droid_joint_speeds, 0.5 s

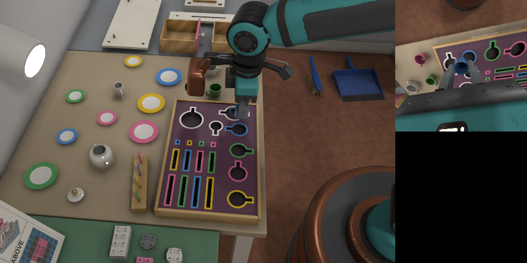R joints 14 -8 122 -1 66 -18, 532 -119 86, 0 -1 -100, -8 100 -1, 32. Camera 560 505 731, 8 -64 -77, -99 -12 0

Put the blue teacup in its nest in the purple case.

[-0.03, 0.01, 0.04, 0.00, -0.06, 0.05, 0.77]
